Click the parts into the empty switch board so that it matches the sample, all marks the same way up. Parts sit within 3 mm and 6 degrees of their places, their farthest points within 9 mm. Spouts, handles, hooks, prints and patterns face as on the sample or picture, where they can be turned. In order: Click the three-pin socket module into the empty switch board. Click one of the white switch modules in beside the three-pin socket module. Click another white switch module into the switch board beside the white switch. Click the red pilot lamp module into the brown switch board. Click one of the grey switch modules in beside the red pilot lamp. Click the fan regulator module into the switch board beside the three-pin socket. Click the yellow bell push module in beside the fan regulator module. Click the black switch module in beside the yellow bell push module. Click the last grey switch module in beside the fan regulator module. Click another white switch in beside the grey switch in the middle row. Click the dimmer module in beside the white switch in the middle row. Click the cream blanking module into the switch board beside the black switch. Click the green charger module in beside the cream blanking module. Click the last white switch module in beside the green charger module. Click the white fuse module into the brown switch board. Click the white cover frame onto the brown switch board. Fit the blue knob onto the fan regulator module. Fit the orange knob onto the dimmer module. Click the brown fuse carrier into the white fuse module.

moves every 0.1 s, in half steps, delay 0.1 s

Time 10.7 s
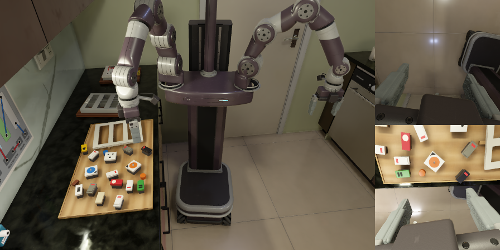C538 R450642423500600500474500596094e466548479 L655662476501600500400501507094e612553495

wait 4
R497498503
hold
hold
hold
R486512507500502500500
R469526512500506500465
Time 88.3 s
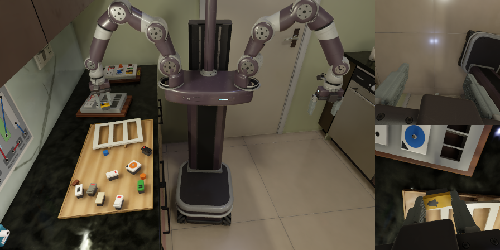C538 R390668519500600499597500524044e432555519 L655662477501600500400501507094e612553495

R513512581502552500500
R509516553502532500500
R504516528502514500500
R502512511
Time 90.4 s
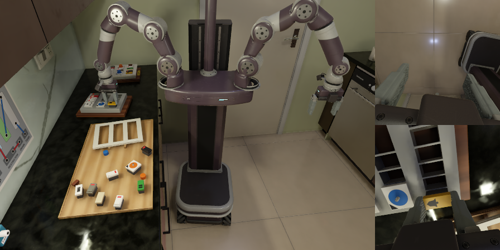C538 R392677532500600500600500498044e428560527 L655662477501600500400501507094e612553495

R500518500
R500526500
R500532500
R500532500
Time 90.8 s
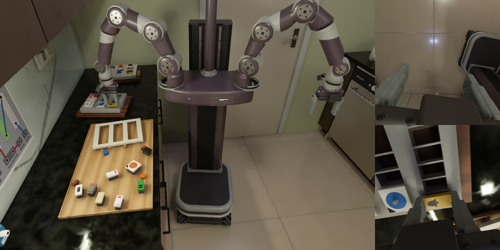C538 R392679532499600500600501498044e426562527 L655662477501600500400501507094e612553495

R500536500
R500532498
R500524498
R500510500
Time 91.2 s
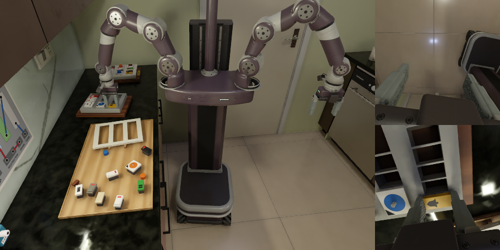C538 R392681532499600500600501498045e425563527 L656662477500600500400500507094e612553495

R500498500
R500494500
hold
hold
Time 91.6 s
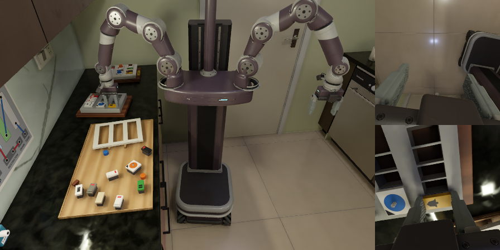C538 R392681532499600500600501498044e426563527 L655662477501600500400501507094e612553495

R500494500500500498510
R500494500500500498509
R502496498
hold
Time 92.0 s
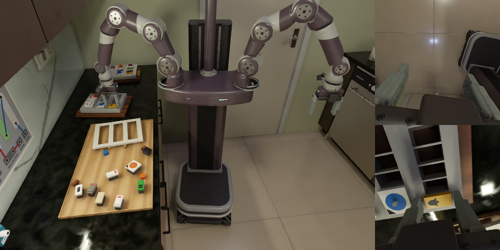C538 R392680532500600500600500498053e426563527 L655662477501600500400501507094e612553495

R502498498
R503482497
R506466489500498500506
R527468461500486500500
R548480429500472500500e525468459 Le500502500
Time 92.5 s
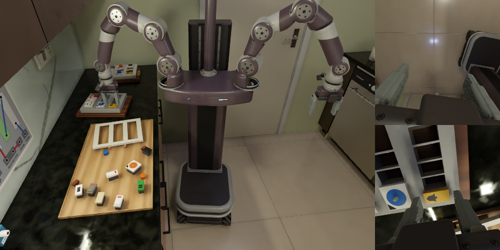C538 R393675530500600500600500500060e430558524 L655662477501600500400501507094e612553495

R560490415500452500500
R561498411500432500500
R561500411498420498500
R561500411498414498500
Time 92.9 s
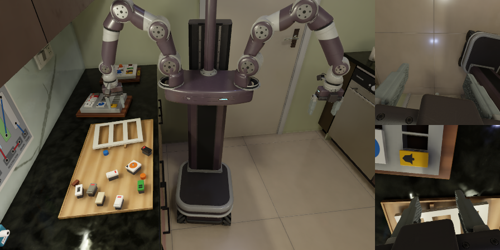C538 R406674511499600501592500540059e436553513 L655662477501600500400501507094e612553495

R561500411498412498500
R562500411498412498500
R562500411498412498500
R561500411497410497500
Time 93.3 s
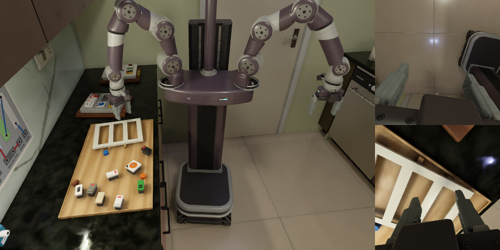C538 R418674495500600501556499583059e441552504 L655662477501600500400501507094e612553495

R561500411497410497500
R560500413497412497500
R561500411498412498500
R559500410498412500500
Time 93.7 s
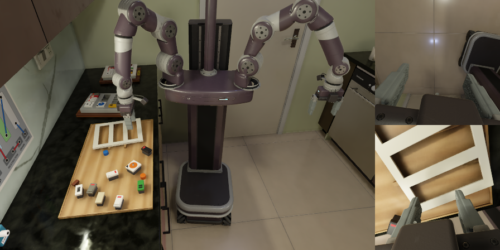C538 R433674473500600501484499599059e452552489 L655662476501600500400501507094e612553495

R561500411498412498500
R560502413498418498500
R553508419497434497500
R546514432497452497500
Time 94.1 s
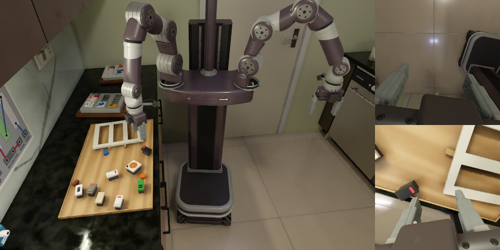C538 R446674454499600501430498571059e460555479 L655662476501600500400501507094e612553495

R530518455498472498500
R513518478498488498500
R504512493
hold
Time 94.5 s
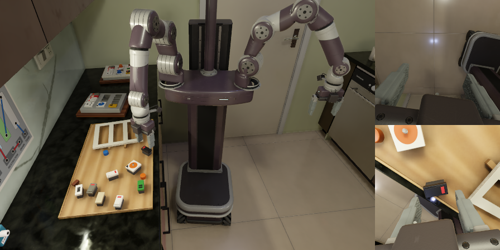C538 R451677446500600501418499557059e461558474 L655662476501600500400501507094e612553495

R500500500
hold
hold
R498500502
hold
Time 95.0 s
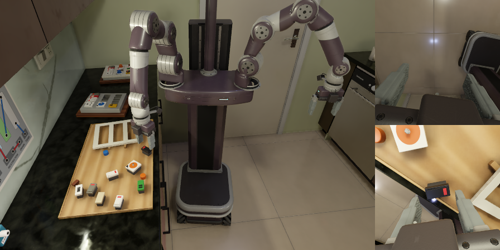C538 R452678445500600500418500557059e461558473 L655662476501600500400501507094e612553495

hold
hold
R499500504
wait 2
R498498502
hold
R500506502
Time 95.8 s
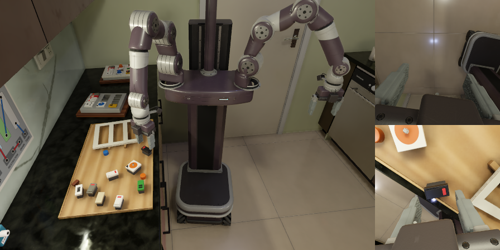C538 R451678446500600500418500557059e461558473 L655662476501600500400501507094e612553495

R500518502
R500524500
R500526500
R500522502
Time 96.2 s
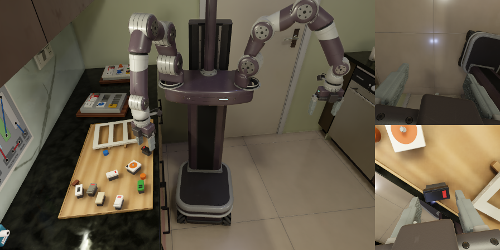C538 R452682446500600500418500557059e460561471 L655662476501600500400501507094e612553495

R500512502
hold
R500500502
R498500502500500500460
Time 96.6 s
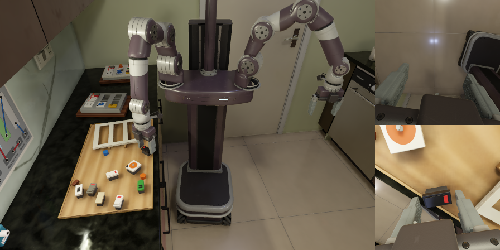C538 R452685446500600500418500557059e460563469 L655662476501600500400501507094e612553495

R498500502500500500460
R500498502500500500460
R500498502500500500490
R500496502500500500490
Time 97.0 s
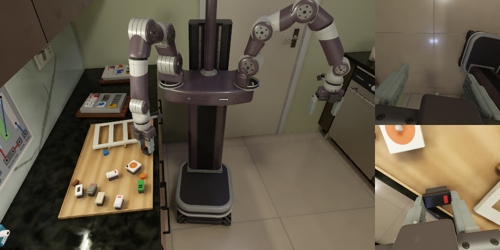C538 R452685446500600500418500557045e460563469 L655662476501600500400501507094e612553495

R498478502500500500490
R498456502
R494434511500498500500
R484422525
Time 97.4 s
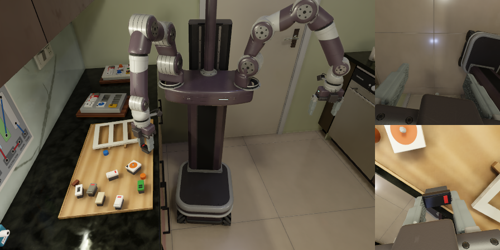C538 R451680446500600500418500557044e461559472 L655662476501600500400501507094e612553495

R466442554500494500500
R450468579500490500500
R441488593502488498500
R440498597502484500500
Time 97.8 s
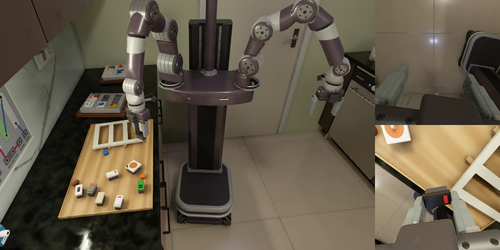C538 R443668459500600499415501552044e458549489 L655662476501600500400501507094e612553495

R440500595502482500500
R440500595502480500500
R440500595502480502500
R440502595503480503500
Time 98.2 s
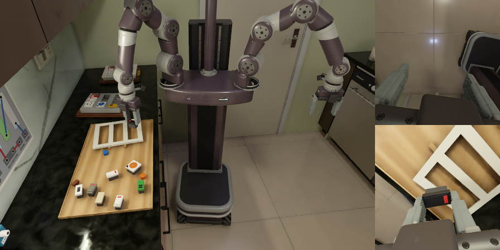C538 R432667476501600499409502542044e453548497 L655662476501600500400501507094e612553495

R442502598504480501500
R440500597502482500500
R440500595502482500500
R440500595504480501500
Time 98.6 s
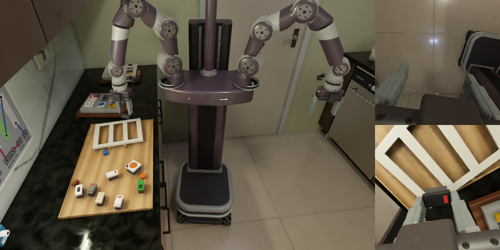C538 R419668497501600498404501528044e446548508 L655662477501600500400501507094e612553495

R440500595504480501500
R438502595502480502500
R440502595502482502500
R440502595502482500500
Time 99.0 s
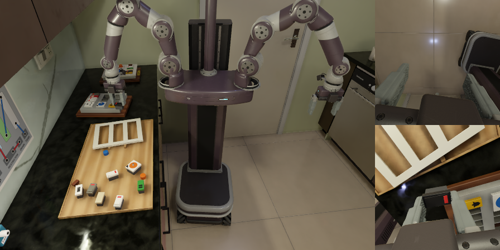C538 R406668517500600499401501514044e439550519 L655662477501600500400501507094e612553495

R446506586502486500500
R453512574502490500500
R468516550
R484518525502496500500
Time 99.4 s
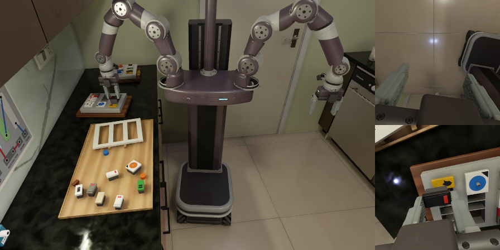C538 R393669537501600499400501503044e431556530 L655662477501600500400501507094e612553495

R494512509
R498504502502500502500
hold
hold
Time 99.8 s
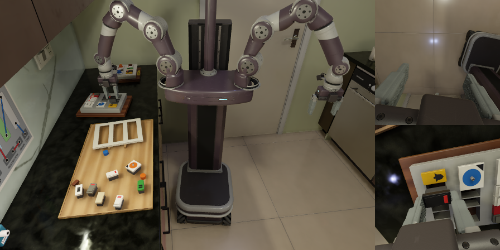C538 R392672539500600500400500502044e430557531 L655662477501600500400501507094e612553495

R500500500
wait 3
R500498498
R503498497
hold
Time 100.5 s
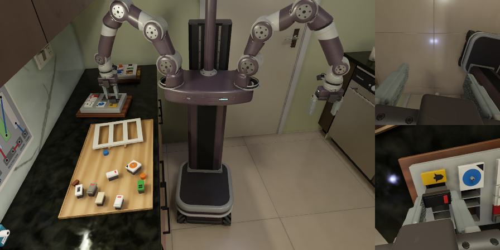C538 R392672539500600500400500502044e430557530 L655662477501600500400501507094e612553495

hold
hold
R500510500
R500520500
R500522498
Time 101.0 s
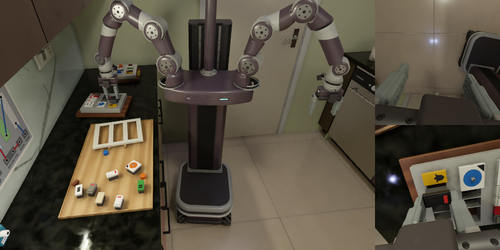C538 R392672539500600500400500502044e429557531 L655662477501600500400501507094e612553495

R500518498
R500510500
hold
hold
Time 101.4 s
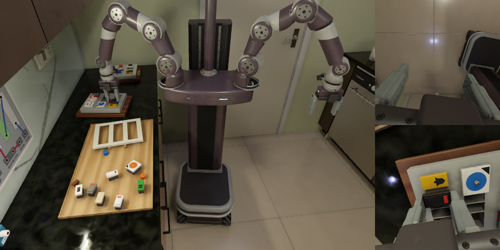C538 R392676539500600500400500502045e427560531 L655662477501600500400501507094e612553495

hold
R500508498
R500518498
R500526498
